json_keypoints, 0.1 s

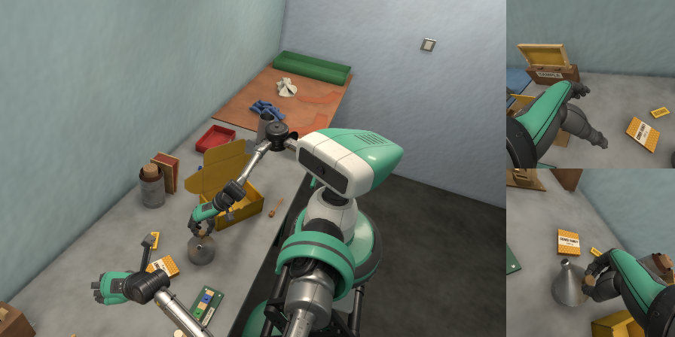R 432 32 120, -1 4 -100, 92 40 1, 19, tips 16 30 125, 22 63 126, 4 65 126, -12 57 122, -27 59 109. L 505 360 245, 20 -48 -85, -92 -40 1, 96, tips 15 12 123, 21 -105 124, 4 -106 125, -13 -107 122, -29 -105 102. Base. Camera 87 757 1085, 19 -75 -63, -94 -33 10
{"right": {"points": [432.8, 27.7, 239.8, 414.2, 24.5, 119.7, 449.6, 39.9, 120.0], "thumb": [15.8, 30.1, 124.5], "index": [22.1, 62.9, 125.5], "middle": [4.4, 64.7, 125.9], "ring": [-12.3, 57.2, 121.7], "little": [-27.2, 58.6, 109.1]}, "left": {"points": [481.5, 417.8, 347.1, 452.2, 336.9, 245.3, 558.6, 383.0, 244.0], "thumb": [15.0, 12.4, 122.9], "index": [20.6, -105.3, 124.2], "middle": [3.9, -106.1, 125.5], "ring": [-12.8, -106.8, 122.1], "little": [-28.5, -104.7, 102.1]}, "base": [0.0, 0.0, 0.000]}

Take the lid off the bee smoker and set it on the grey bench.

{"right": {"points": [433.0, 27.4, 242.4, 413.1, 23.7, 122.4, 450.9, 40.1, 122.6], "thumb": [15.8, 29.3, 124.5], "index": [22.1, 64.9, 125.5], "middle": [4.4, 67.3, 125.9], "ring": [-12.3, 59.8, 121.7], "little": [-27.2, 61.1, 109.1]}, "left": {"points": [481.7, 417.6, 347.2, 452.4, 336.8, 245.4, 558.6, 382.8, 244.1], "thumb": [14.8, 12.3, 122.9], "index": [20.7, -105.0, 123.8], "middle": [4.0, -106.2, 125.5], "ring": [-12.7, -106.8, 122.1], "little": [-28.1, -104.2, 103.0]}, "base": [0.1, -0.2, 0.000]}
